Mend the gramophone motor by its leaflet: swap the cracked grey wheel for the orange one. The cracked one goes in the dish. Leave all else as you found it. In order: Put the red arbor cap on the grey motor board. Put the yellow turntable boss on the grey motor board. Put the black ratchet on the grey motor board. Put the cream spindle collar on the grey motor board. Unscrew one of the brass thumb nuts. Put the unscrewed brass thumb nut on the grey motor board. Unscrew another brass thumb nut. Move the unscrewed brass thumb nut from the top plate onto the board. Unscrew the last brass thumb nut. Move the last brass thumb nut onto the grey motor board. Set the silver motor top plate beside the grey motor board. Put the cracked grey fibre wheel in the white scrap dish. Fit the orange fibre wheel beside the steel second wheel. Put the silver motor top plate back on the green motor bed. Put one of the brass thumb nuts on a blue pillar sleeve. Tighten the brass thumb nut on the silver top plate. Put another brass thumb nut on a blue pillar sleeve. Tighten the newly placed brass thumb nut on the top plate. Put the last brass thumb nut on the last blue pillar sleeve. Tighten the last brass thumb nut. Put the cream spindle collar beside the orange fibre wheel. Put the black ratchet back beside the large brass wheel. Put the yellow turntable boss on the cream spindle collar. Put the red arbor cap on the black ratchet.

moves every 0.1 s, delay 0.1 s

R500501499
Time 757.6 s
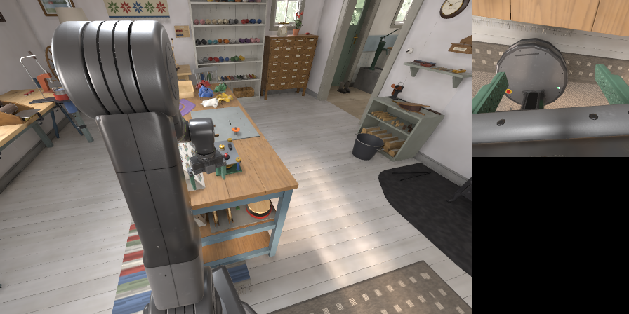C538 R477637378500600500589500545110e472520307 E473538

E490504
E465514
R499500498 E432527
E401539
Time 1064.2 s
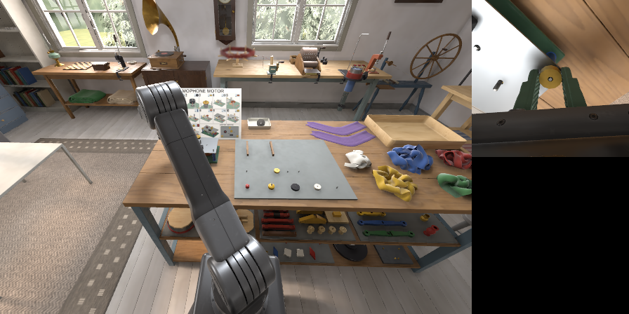C542 R426655435500600500432500427027e458556357 E503541

hold
hold
R501499499500501500500
hold
R501500499
hold
hold
R501500499500500500514
R501500499500500500508
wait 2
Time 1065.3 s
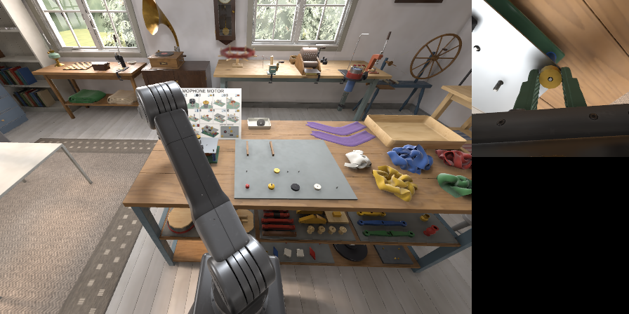C542 R426655435500600500431500427027e458557357 E503541

hold
hold
R501498499500493500500
R501498499500482500500
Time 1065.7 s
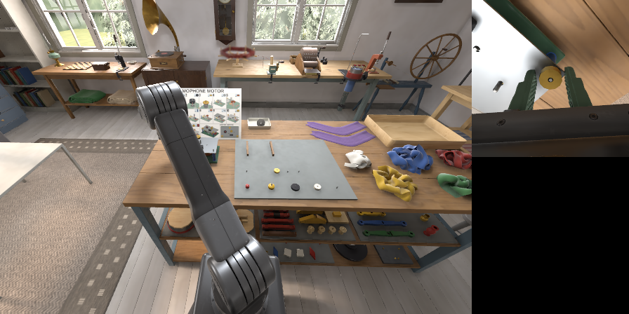C542 R426655435500600500432500427035e458557357 E503541

R501499500500468500500
R501499500500454500500
R501499499500446500500
R501499499500443501500
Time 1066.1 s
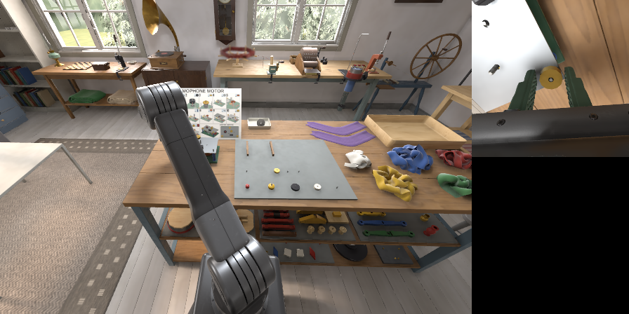C542 R426655435501600500480500402035e458557357 E503541

R500499499500443500500
R501499499500443500500
R500499499500443500500
R501499499500443500500
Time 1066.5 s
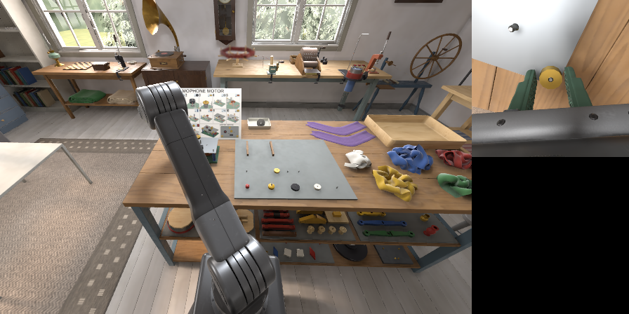C542 R426655435500600500560500420035e458557357 E503541

R501499499500443500500
R501499499500443500500
R501498499500443500500
R501498499500443500500
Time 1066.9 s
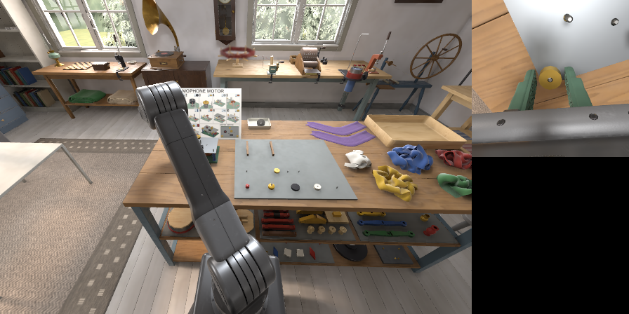C542 R426655435500600500600500491035e458557357 E503541

R501499499500443500500
R501499499500443500500
R501499499500443500500
R501499499500442500500
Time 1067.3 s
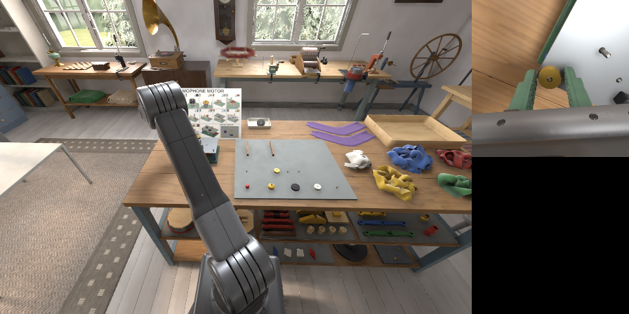C542 R426655435500600500573500569035e458557357 E503541

R501499499500442500500
R500499499500443500500
R500499499500443500500
R501499499500443500500
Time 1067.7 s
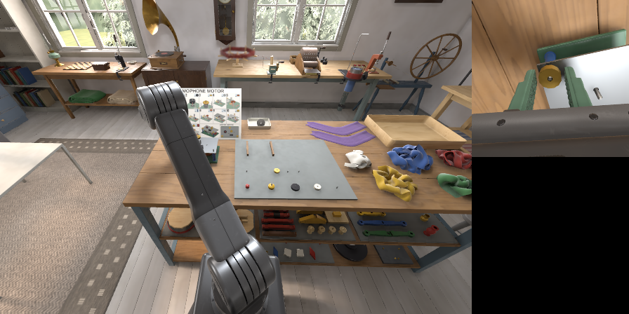C542 R426655435500600499496501600035e458557357 E503541

R501499499501443500500
R501499499501443501500
R501499499500449500500
R501499499500461500500
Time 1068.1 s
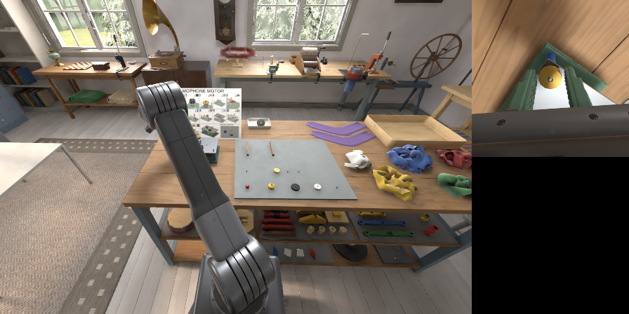C542 R426655435500600500423500564035e458557357 E503541

R500499499500475500465
R501498499500489500500
R501499499500497500500
hold
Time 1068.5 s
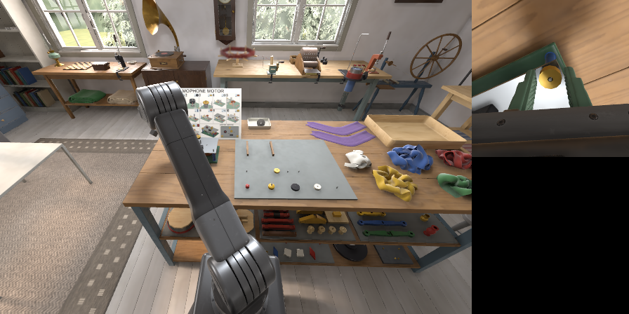C542 R426655435500600500407500538035e458557357 E503541

hold
hold
R501499499500510500500
R501499499500527500500
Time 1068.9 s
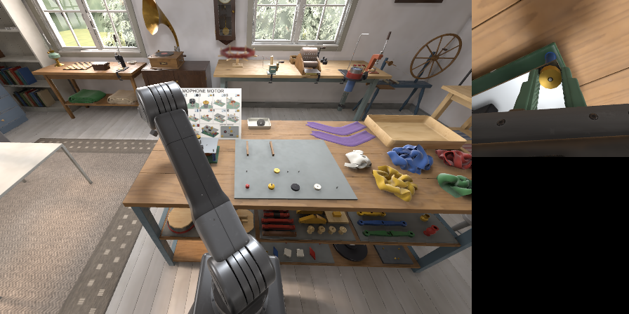C542 R426655435500600500408500539026e458557357 E503541

R501499499500542500500
R501499499500553500500
R501499499500558500500
R501499499500560500500
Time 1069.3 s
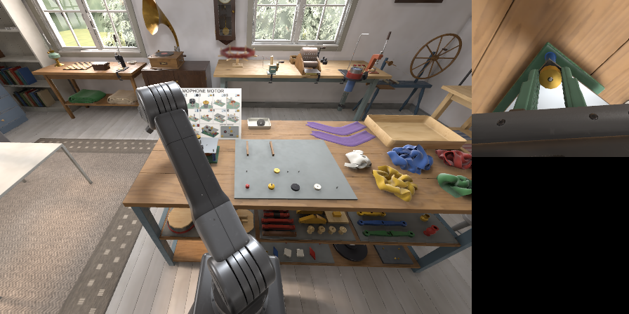C542 R426655435500600500451500587026e458557357 E503541

R501499499500560500500
R501499499500560500500
R501499499500560500500
R501499499500560500500
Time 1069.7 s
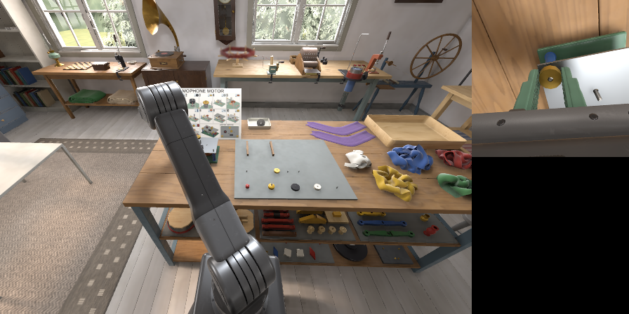C542 R426655435500600500537500593026e458557357 E503541

R501499499500560500500
R501499499500560500500
R501499499500560500500
R501499499500560500500
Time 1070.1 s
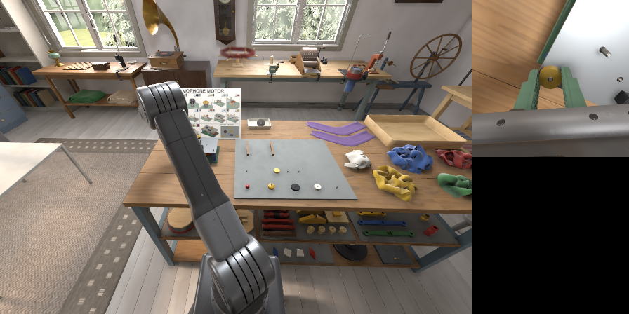C542 R426655435500600500595500531026e458557357 E503541

R501499499500560500500
R501499499500560500500
R501499499500560500500
R501499499500560500500
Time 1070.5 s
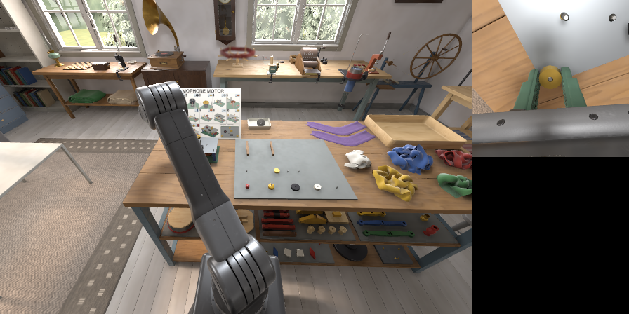C542 R426655435500600500584500446026e458557357 E503541

R501499499500560500500
R501499499500560500500
R501499499500560500500
R501499499500560500500
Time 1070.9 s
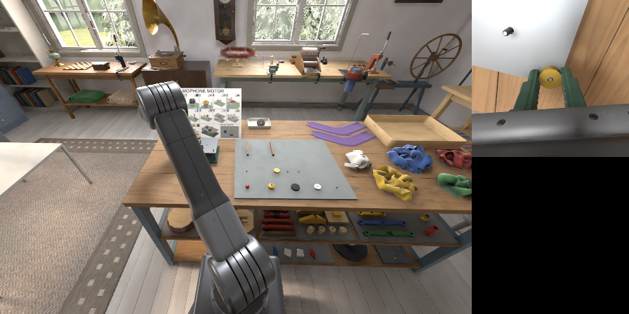C542 R426656435500600500511500401026e458557357 E503541

R501499499500557500500
R501499499500550500500
R501499499500536500500
R501499499500519500500
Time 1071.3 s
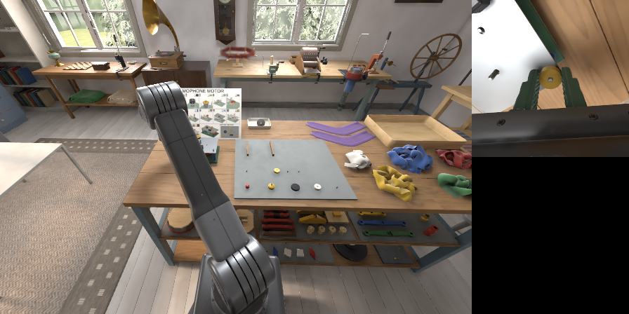C542 R426656435500600500439500420027e458557357 E503541

hold
hold
R501499500500500500515
hold
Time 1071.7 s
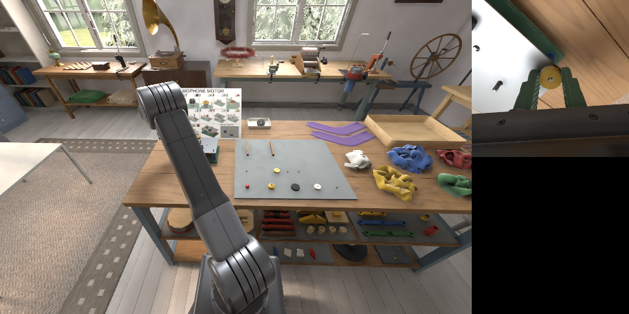C542 R426656435500600500432500427027e458557357 E503541

hold
hold
R500498499
R500491498
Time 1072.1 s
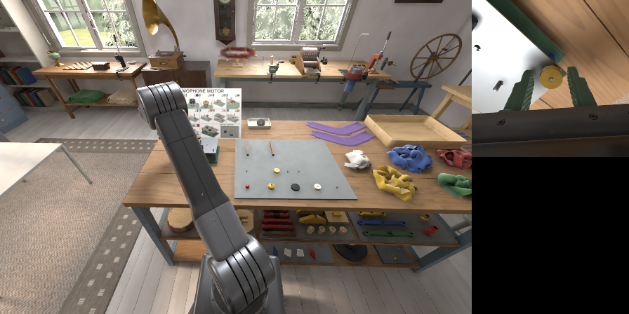C542 R426655435500600499432500427042e458557357 E503541

R504484498
R518480496
R535480493
R547485491500498500500
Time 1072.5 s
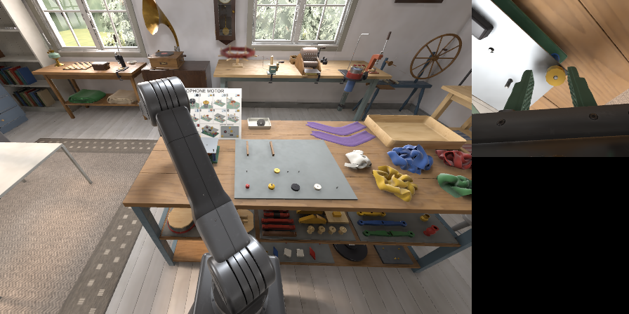C542 R433648433500600500432500427042e463551355 E503541

R551490490500493500505
R549495490500478500500
R546496491500463500500
R548497490500457500500
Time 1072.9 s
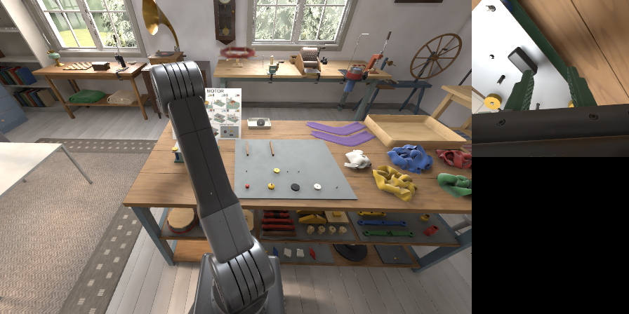C542 R453646430500600500457500409047e474542351 E503541

R552497490500458500497
R555498489500462500500
R555499489500466500500
R555499489500469500507
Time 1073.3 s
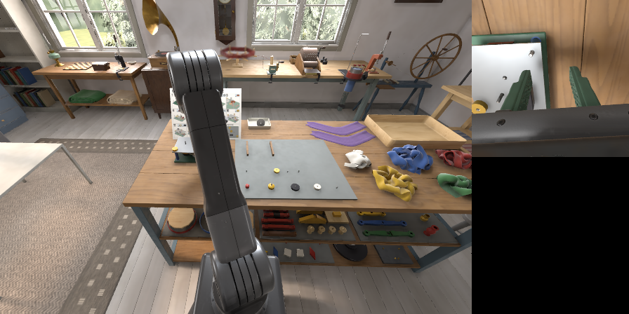C542 R476645426499600500513500401047e485536348 E503541

R556499489500470499500
R556499490500471499500
R555499489500471499500
R555500489500470500500
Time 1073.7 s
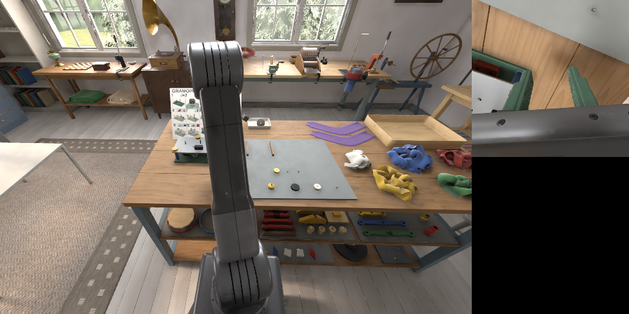C542 R500645421500600500554500416044e496533346 E503541

R555500489500468500500
R555502489500464499500
R553502490500460499500
R548503491500457500500
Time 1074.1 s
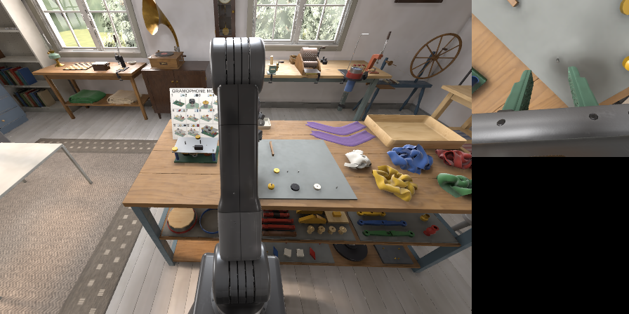C542 R523646417500600500589500454044e506532345 E503541

R545505491500457500500
R546509491500470499500
R548513490500486499500
R546520491
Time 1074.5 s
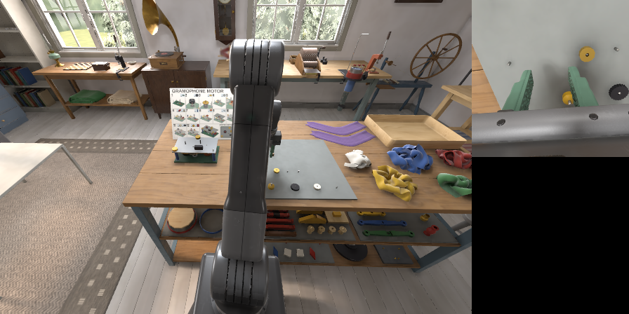C542 R543650413499600500600501496044e515533347 E503541

R539525492
R524524495
R510518497
R502509498
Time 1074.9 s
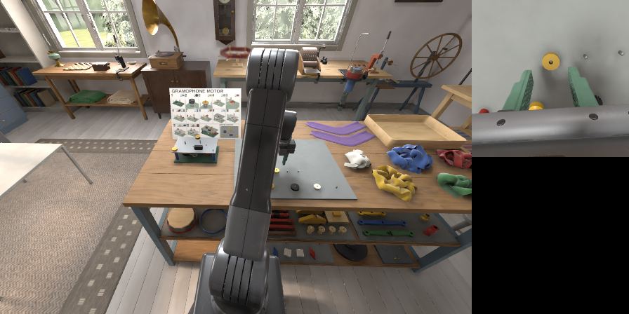C542 R554660411499600500600501497044e522538351 E503541

R500503499
hold
hold
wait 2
R498499499
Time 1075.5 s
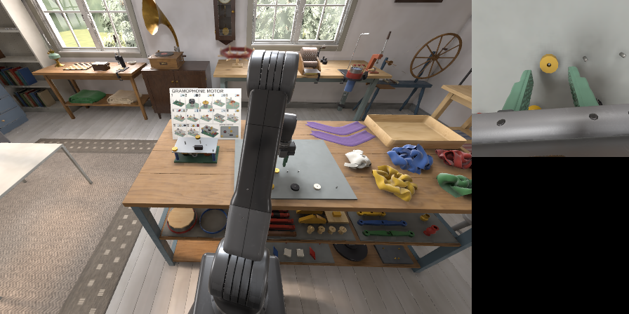C542 R554661411500600500600500496044e522538352 E503541

hold
R498499499
hold
hold
hold
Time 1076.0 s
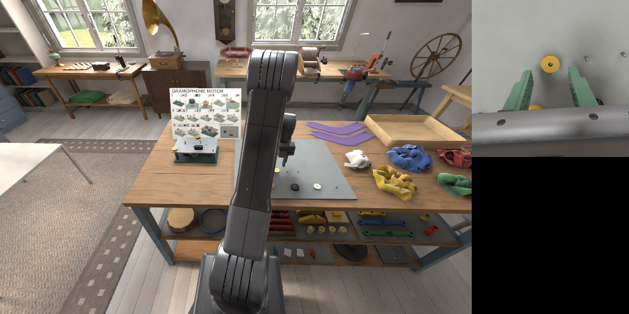C542 R554661411500600500600500496044e522538352 E503541

R500504500
R500511500
R499519499
R499522499
R499519499
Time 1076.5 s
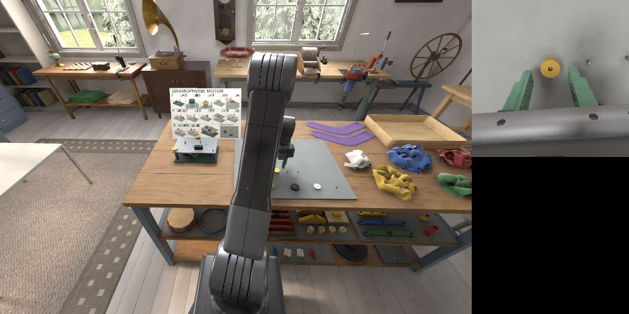C542 R554667411500600500600500496044e523542356 E503541

R500512499
R500505499
hold
hold
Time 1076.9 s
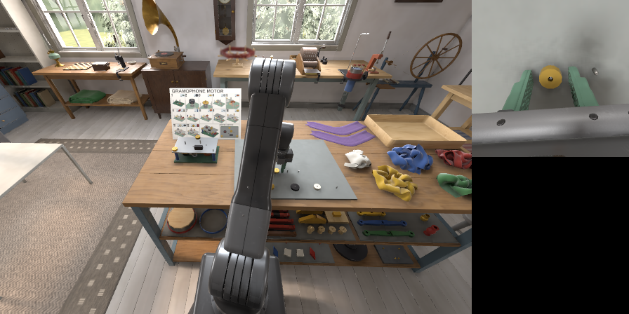C542 R554671411500600500600500496044e523543358 E503541

R499499499500500500460
R499499499500500500460
R499499499500499500460
R500499499500499500466
hold
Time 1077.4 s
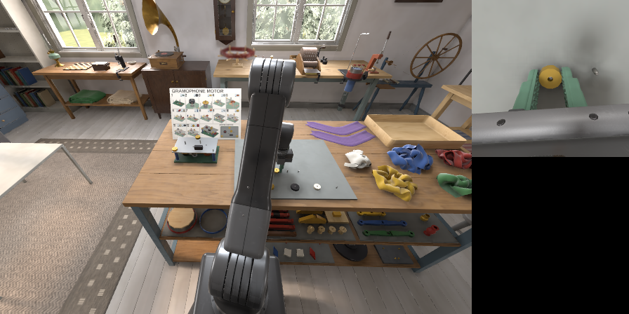C542 R554671411500600500600500497027e523543358 E503541

hold
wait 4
R499493499
R499485500
R498476500
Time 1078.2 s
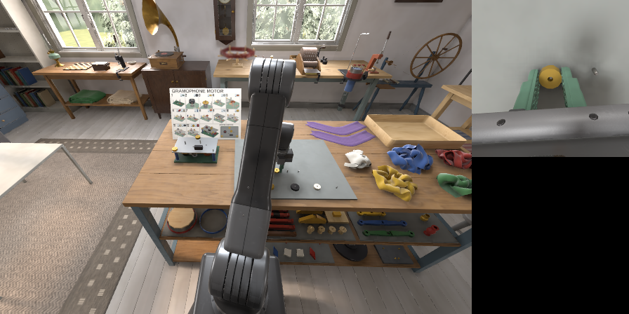C542 R554670411500600500600500497027e523542356 E503541

R495469500
R486461503
R475458506
R464463509
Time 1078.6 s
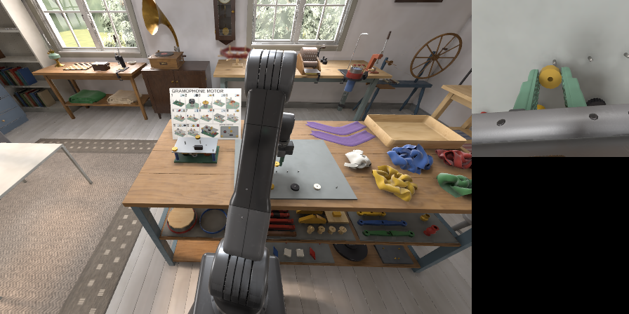C542 R549656412500600500600500497027e518535348 E503541

R458471511500498500500
R463481510500483500500
R472488507500466500500
R477493505500457501500
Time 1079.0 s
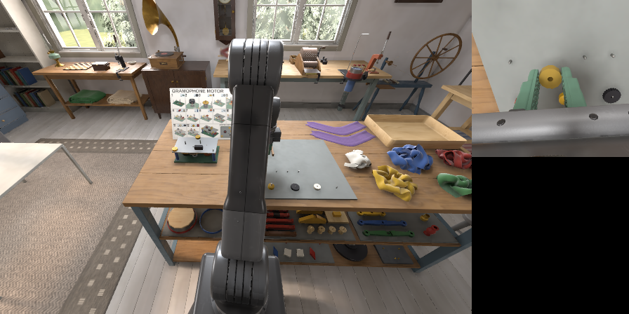C542 R534645417500600500599500514027e510532345 E503541

R477493505500455501500
R477494506500454500500
R475494506500454500500
R474495506500454500500
